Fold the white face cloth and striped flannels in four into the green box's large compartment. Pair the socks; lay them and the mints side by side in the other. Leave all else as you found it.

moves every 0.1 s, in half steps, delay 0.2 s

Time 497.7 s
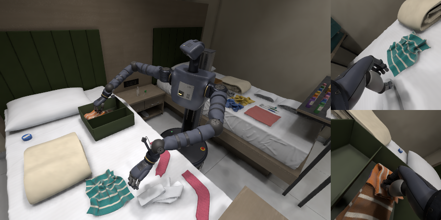C534 R375691517495600496424494435000t514548622i522548625m504547625r488547621l472549609e437615598 L476683365498600498579503562031t515476625i521430625m504430625r488429621l473427609e572625408

R508500487500510500500
R506500488500510500500
R508498487500510500500
R509500489500510500500
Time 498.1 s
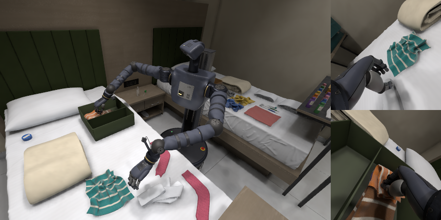C534 R377691514495600496419493442000t514548622i522548625m504547625r488547621l472549609e436615596 L476683365498600498579503562031t515476625i521430625m504430625r488429621l473427609e572625408

R509500489500510500500
R507500490500512500500
R507500490500512500500
R506500491500508500500
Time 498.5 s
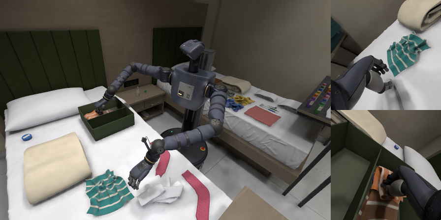C534 R379691512494600496414493449000t514549622i522548625m504547625r488547621l472549609e435616595 L476683365498600498579503562031t515476625i521430625m504430625r488429621l473427609e572625408

hold
hold
hold
hold
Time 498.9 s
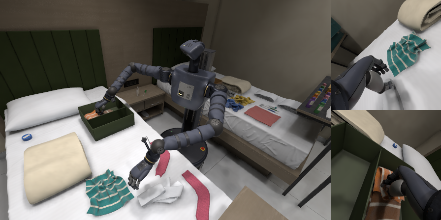C534 R380691510494600497412493453000t514549622i522548625m504547625r488547621l472549609e435616593 L476683365498600498579503562031t515476625i521430625m504430625r488429621l473427609e572625408

hold
hold
R500488500t506529482i496479489m502490494r500501500l500501500
R500476500t504513492i498492495m500502498r499508501l498508501
R502470499t502488501i499511500m501515501r500514501l498520501
